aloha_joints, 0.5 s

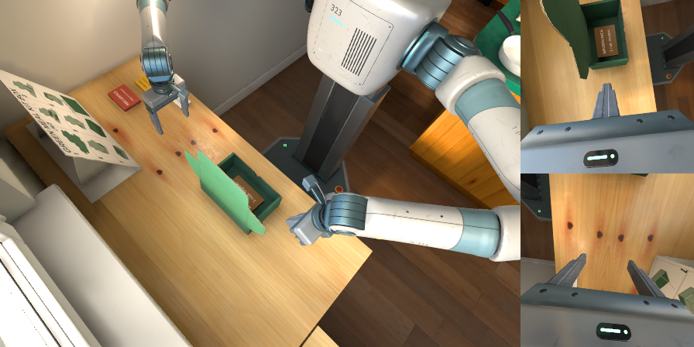R joints 62 59 -74 116 74 -89 -34, 514 -331 109, 0 1 -100, 100 -1 0, 100. L joints 107 51 -120 116 104 -53 -35, 532 202 201, -1 -34 -94, -100 3 0, 0. Torso joints 775. Base. Camera 832 271 983, -39 -26 -88, -68 73 9
[1.865, 0.892, -2.100, 2.030, 1.820, -0.928, -0.619, 0.00, 1.085, 1.031, -1.284, 2.027, 1.296, -1.551, -0.596, 0.78, 0.775, 0.000, 0.000, 0.000]

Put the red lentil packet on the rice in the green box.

[1.866, 0.891, -2.100, 2.030, 1.821, -0.930, -0.618, 0.00, 1.073, 1.231, -1.284, 1.814, 1.369, -1.428, -0.984, 0.78, 0.774, 0.000, 0.000, 0.000]
